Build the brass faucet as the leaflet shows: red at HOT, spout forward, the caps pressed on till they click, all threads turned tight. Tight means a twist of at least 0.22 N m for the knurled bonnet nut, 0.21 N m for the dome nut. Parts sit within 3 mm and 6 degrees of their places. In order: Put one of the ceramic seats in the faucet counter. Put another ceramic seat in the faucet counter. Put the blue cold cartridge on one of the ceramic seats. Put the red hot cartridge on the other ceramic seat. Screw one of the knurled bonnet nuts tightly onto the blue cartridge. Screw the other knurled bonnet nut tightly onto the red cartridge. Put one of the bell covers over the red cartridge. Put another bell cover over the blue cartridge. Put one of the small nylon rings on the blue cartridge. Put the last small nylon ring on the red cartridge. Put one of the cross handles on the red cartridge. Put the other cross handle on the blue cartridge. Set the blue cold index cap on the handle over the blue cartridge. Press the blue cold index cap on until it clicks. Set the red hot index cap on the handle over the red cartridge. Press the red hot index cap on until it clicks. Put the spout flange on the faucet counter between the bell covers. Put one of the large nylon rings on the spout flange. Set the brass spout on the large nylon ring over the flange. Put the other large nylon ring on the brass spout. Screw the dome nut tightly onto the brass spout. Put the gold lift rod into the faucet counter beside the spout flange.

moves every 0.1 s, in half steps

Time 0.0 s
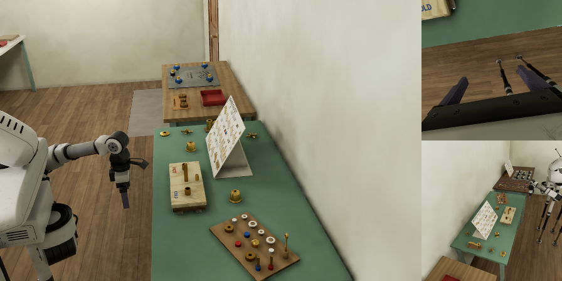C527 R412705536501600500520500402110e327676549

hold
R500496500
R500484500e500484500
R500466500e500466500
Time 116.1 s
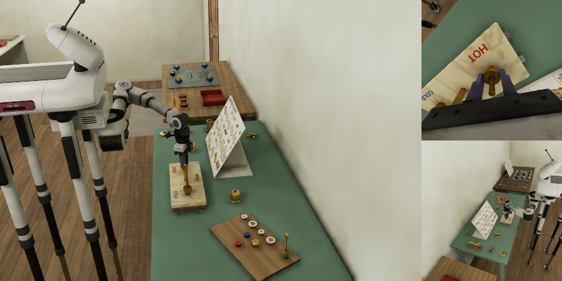C527 R459734639501600499531501595034e386657691

R500500500502606499500
R500500500502604499500
R500500500502604499500
R500500500502606499500
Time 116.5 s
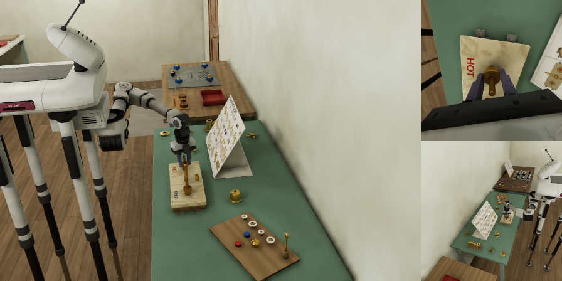C527 R459734639501600498593500538034e386659691

R500500500500606497500
R500500500500606497500
R500500500500604497500e498516501
R500500500500604497500
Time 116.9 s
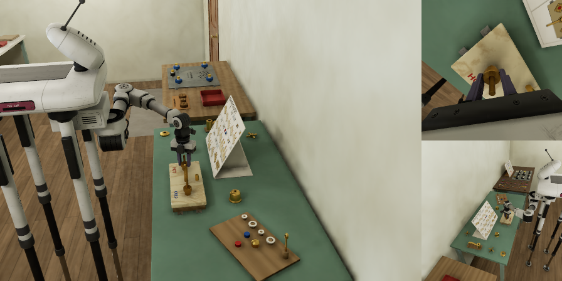C527 R459734639500600498592499462034e386661691

R500500500500606497500
R500500500500600497500
R500500500499564498500
R499500498500526500500
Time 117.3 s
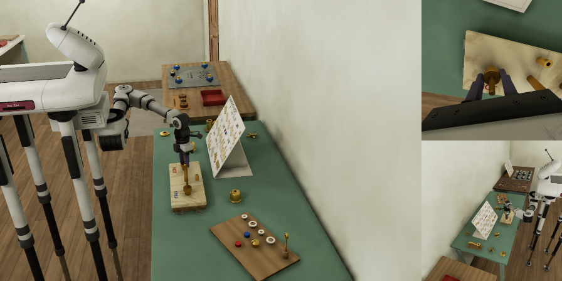C527 R459734639501600499551498414036e386662692

hold
R500500500500504500500
hold
hold
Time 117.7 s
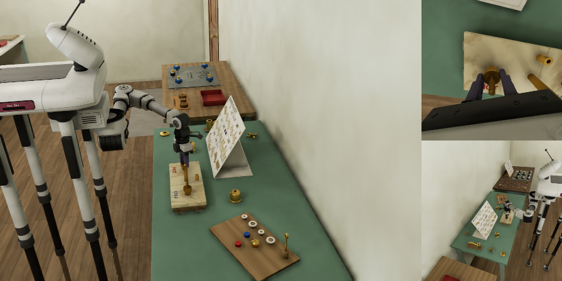C527 R459734639501600499549498413035e386662692

R500500500500536500500
R500500500500564500500
R500500500500548500500
R500500500499518498500
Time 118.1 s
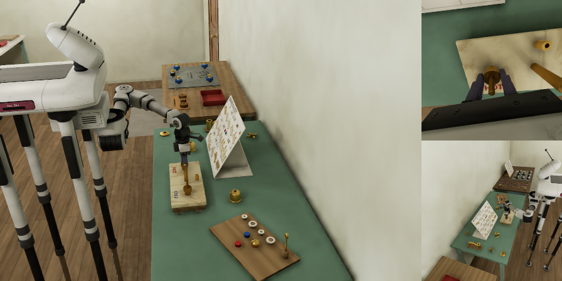C527 R459734639501600499522499402035e386662692

hold
hold
R500500500500534500500
R500500500500562500500
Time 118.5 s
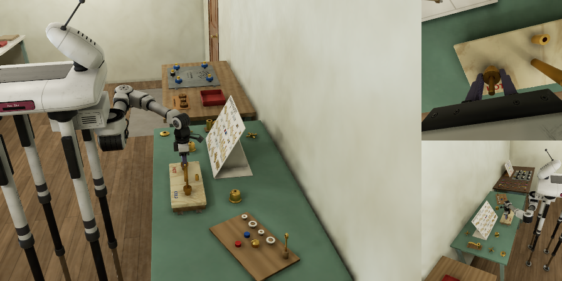C527 R459734639501600499513499401036e386662692

R500500500500550500500
R500500500499522498500
hold
hold
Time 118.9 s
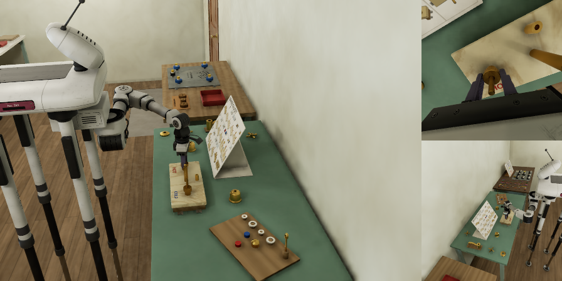C527 R459734639501600499491499400035e386663692

R500500500500500500513
hold
hold
hold
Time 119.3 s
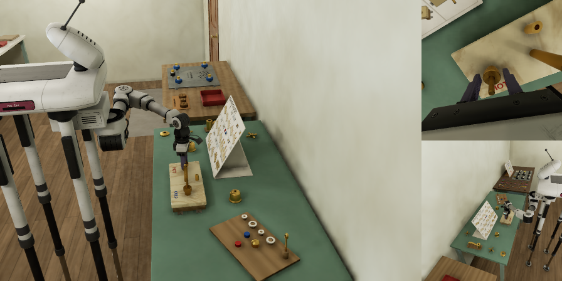C527 R459734639501600499491499400049e386663692

hold
hold
R500472500e494494499
R500442503500496500514
R496420515500490500500
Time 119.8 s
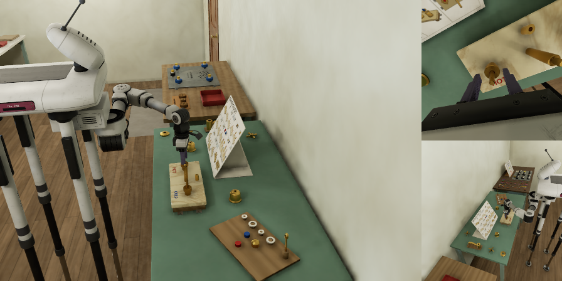C527 R459726639501600499493499400049e385661691

R493414535500486500500
R487442565500482503500
R483478590500482503500
R486504602500482500500
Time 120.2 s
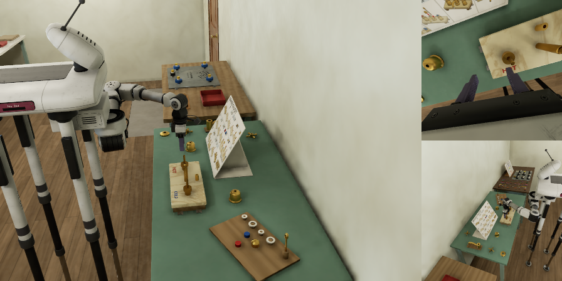C527 R456716655501600499506499400063e374656689

R493516605500482500500
R500520605501482502500
R506520606501482502500
R510520605500482500500
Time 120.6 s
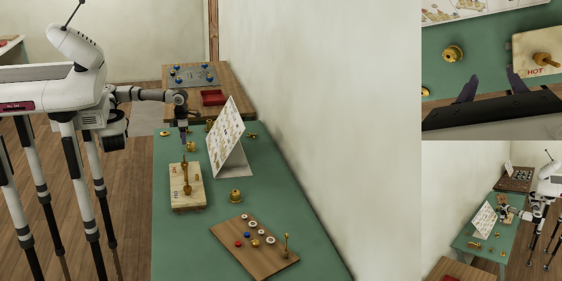C527 R457720677500600498519498402063e367660689

R512522604500482500500
R514524603500482500500
R514528600503482500500
R511536585503484500500
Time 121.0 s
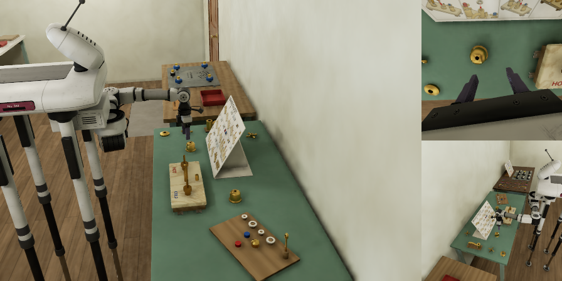C527 R460726699500600498532498405063e369664690

R508544563502486499500
R506542537502490499500
R506532515
R502520503501498502500
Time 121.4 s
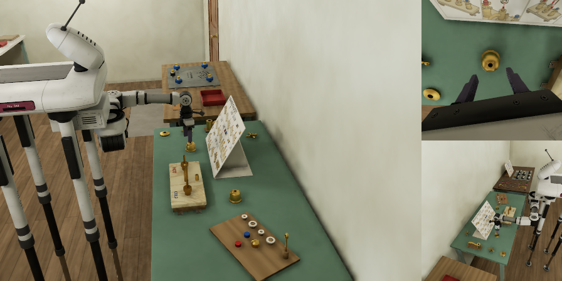C527 R461733706501600499537499407063e372668691

hold
hold
hold
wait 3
R507522503
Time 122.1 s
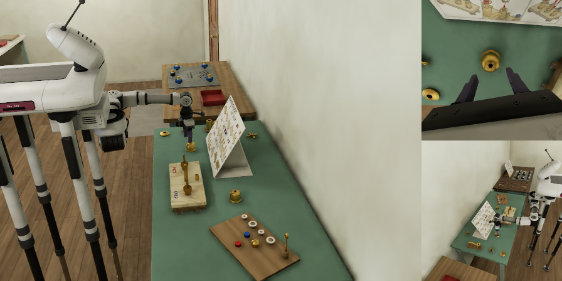C527 R461735706500600499538499408063e372669691

R515542507
R515552507502500499500
R512548504
R504538502
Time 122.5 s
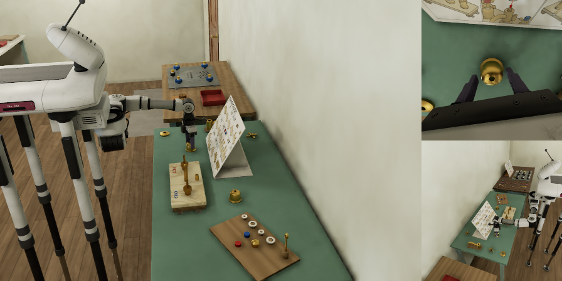C527 R463744707500600500538500408063e375673692

R503524500
R500512500
hold
hold
R500500500500500500474
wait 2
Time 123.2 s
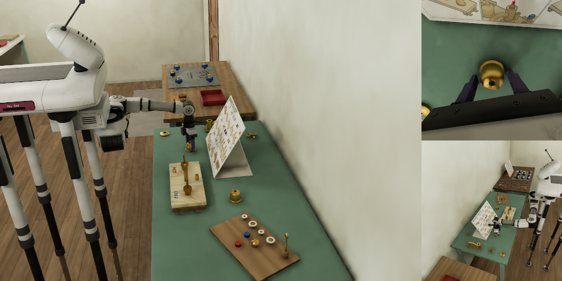C527 R464747707500600500538500408063e376675692

hold
hold
hold
hold
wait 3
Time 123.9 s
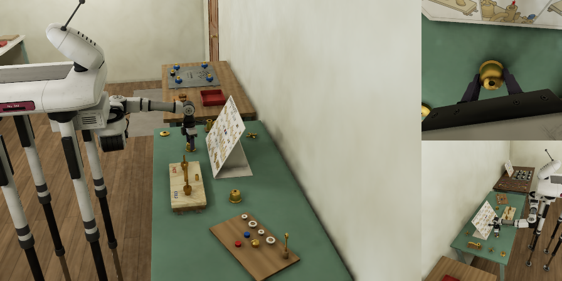C527 R464747707500600500538499408047e376675692

R500472493500502500500
R499444481499504498500
R498432452500506500500
R495438423500510500500
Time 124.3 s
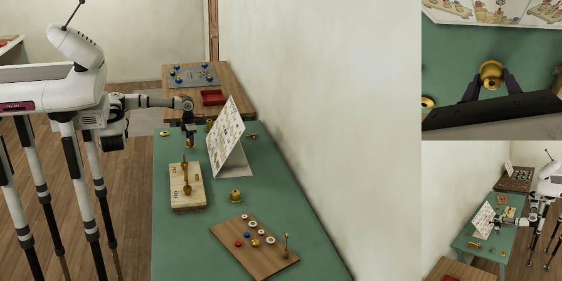C527 R463740704501600499536499407047e374670691

R495446406500512500500
R494450401500510500500
R494452401498510501500
R493454400498510501500
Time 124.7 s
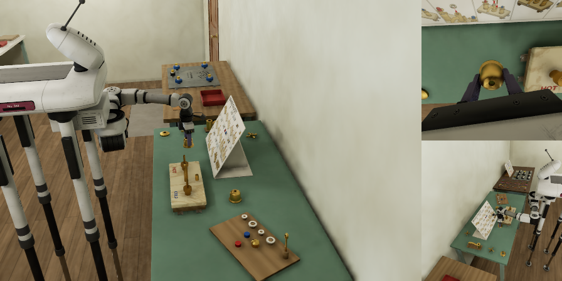C527 R462727682501600500528500404047e372663690

R495454399498510501500
R495452399500510500500
R495452399499510498500
R495456399499510498500
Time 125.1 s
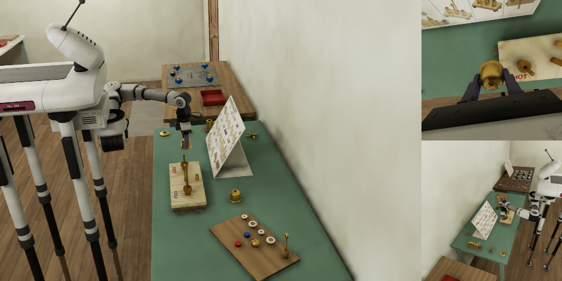C527 R461718663501600500522500402047e375656690

R496464397498512501500
R497480402498510501500
R498520431498508501500
R497556465
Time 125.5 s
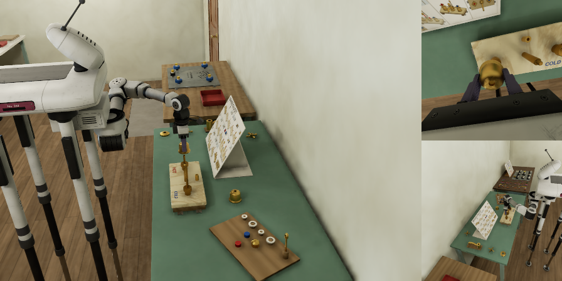C527 R459714641500600500514500401047e383653690

R499560488499502498500
R500542497
R500518500
hold
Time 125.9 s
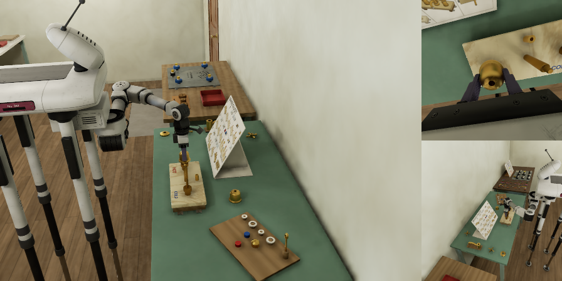C527 R459723639501600499513499401047e385657691

R501500502
hold
hold
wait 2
R499506498500500503500
